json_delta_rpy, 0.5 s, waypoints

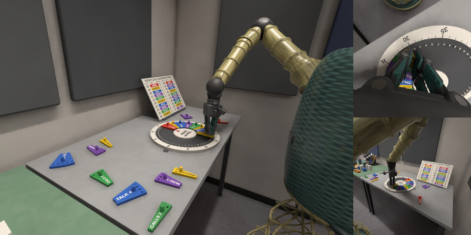R 511 -208 54, 0 1 -100, 75 66 0, 10. Camera 353 644 417, 36 -87 -33, -92 -40 5

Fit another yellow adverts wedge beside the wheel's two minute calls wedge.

{"arm": {"position": {"x": -0.5, "y": -0.8, "z": -11.4}, "rotation": {"roll": 0.0, "pitch": 0.0, "yaw": 0.2}, "grip": 0.00}}
